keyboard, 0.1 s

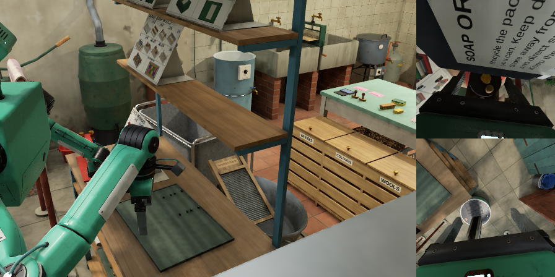R -158 611 811, 0 100 0, 5 0 -100, 110. L -554 1038 1728, -28 76 58, -90 0 -44, 89. Base. Camera 1957, 0 44 90, 100 0 0

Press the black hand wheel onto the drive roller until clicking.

L> d2 r4 s3
